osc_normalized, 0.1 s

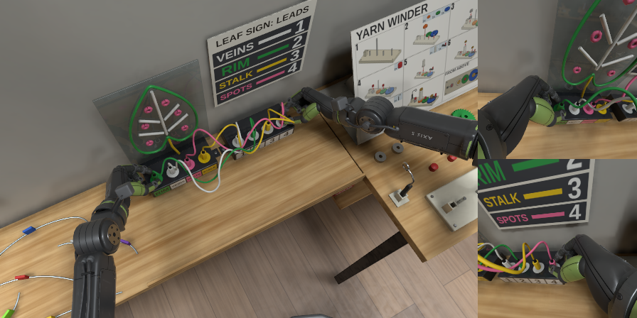R 668 -184 58, 19 69 -69, 98 -21 6, 0, tips 20 37 124, 18 59 125, 7 45 63, -10 43 56, -22 42 51. L 666 179 65, 14 -71 -69, -98 -21 2, 9, tips 16 -30 124, 15 -64 126, 6 -43 74, -10 -40 66, -22 -39 59. Base. Camera 265 149 858, 40 -19 -90, -45 -89 -1

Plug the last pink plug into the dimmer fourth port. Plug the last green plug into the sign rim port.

[0.004, -0.006, 0.037, 0.016, -0.018, -0.005, 1.00, 0.000, 0.000, 0.000, 0.000, 0.000, 0.000, 0.000, 0.000, 0.000, 0.000, 0.000, 0.000, 0.000, 0.000, 0.000, 0.003, 0.000, 0.010, 0.000, 0.000, 0.000, 0.82, 0.000, 0.000, 0.000, 0.000, 0.000, 0.000, 0.000, 0.000, 0.000, 0.000, 0.000, 0.000, 0.000, 0.000, 0.000, 0.000, 0.000, 0.000]
